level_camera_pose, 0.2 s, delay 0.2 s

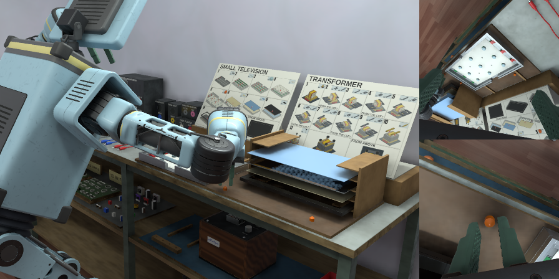R 65 515 1312, 0 100 0, -99 0 11, 22. L -392 179 1674, 44 88 -19, 24 9 97, 110. Base. Camera 1353, 1 28 96, 100 -3 0
R516629578500600500401500511022 L402545668544588481524509597110 B500500500

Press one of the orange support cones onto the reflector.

R516632578500600500401500511022
